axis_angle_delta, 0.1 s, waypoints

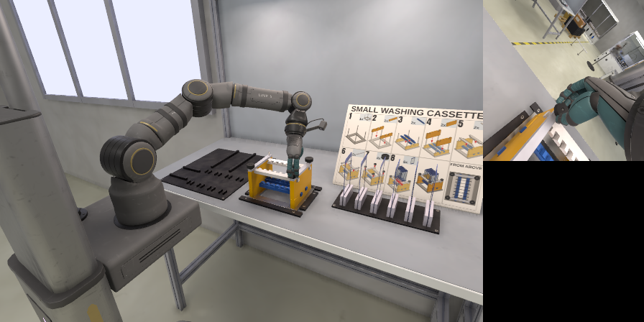R 413 -286 124, 1 0 -100, -98 -19 -1, 16, tips 2 25 104, 19 51 103, 4 57 103. Base. Camera -281 -596 502, 74 54 -40, 56 -82 -8

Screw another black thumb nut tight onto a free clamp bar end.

position: -0.2 0.6 0.0; rotation: 0.44 0.48 -0.76 1.3; gripper: 0.2; thumb: 0.4 0.8 -0.2; index: -0.1 -0.3 -0.2; middle: 0.0 -0.5 -0.2
base: 0.0 0.0 0.0
